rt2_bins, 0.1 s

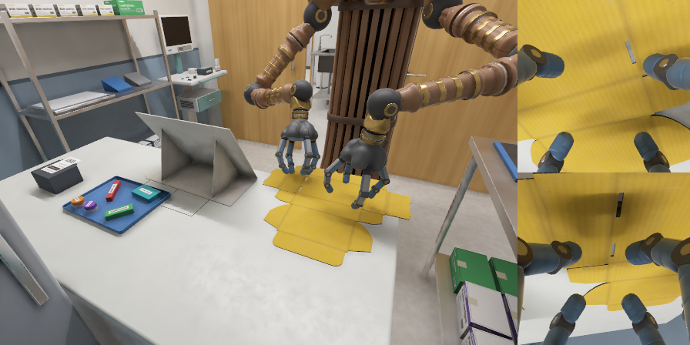R 659 -115 64, 47 15 -87, 59 68 44, 66, tips 0 -44 180, 43 0 179, 0 42 179, -43 0 179. L 714 83 61, 3 -15 -99, -38 91 -15, 109, tips 0 65 179, 65 0 179, 0 -64 178, -64 0 178. Base. Camera 1442 143 549, -76 -40 -52, -45 89 -4

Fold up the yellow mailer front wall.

0 108 135 128 129 116 128 169 128 128 128 128 128 128 128 128 128 128 128 128 126 116 126 134 130 146 112 128 128 128 128 128 128 128 128 128 128 128 128 128 128 128
